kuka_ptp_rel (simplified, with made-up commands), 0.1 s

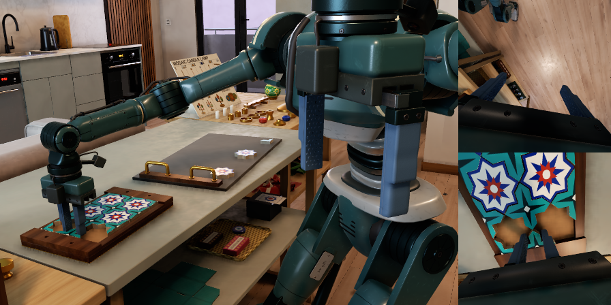R joints 66 23 -70 57 67 -86 -12, 583 -201 31, -1 0 -100, -68 74 1, 29. L joints 2 109 12 100 111 -100 13, 358 472 339, 0 0 -100, 0 100 0, 110. Torso joints 390. Base. Camera 589 792 479, -34 -89 -29, -93 36 -3

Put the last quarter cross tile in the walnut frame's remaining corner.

R: PTP_REL {A1 0.44, A2 0.59, A3 0.27, A4 1.24, A5 0.21, A6 -0.94, A7 0.25}
L: PTP_REL {A1 0.05, A2 -0.03, A3 -0.02, A4 0.01, A5 -0.01, A6 -0.03, A7 0.00}
